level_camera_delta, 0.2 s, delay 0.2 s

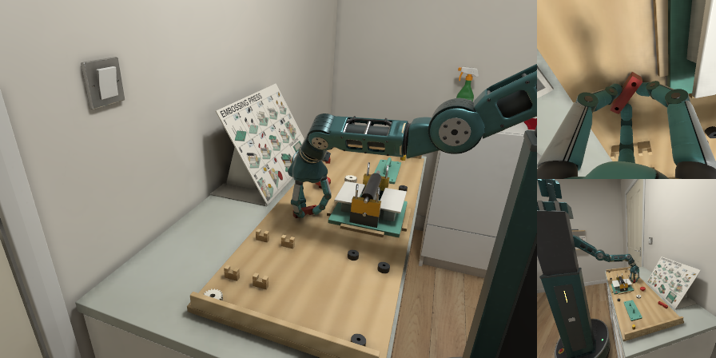R 95 493 884, 0 100 0, 39 0 -92, 27, tips 0 -17 157, 21 12 152, -21 12 153. Base. Camera 528, 0 42 91, 100 1 0

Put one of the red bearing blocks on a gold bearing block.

R527445509500512500485t500506498i497498500m501500500 B500500500
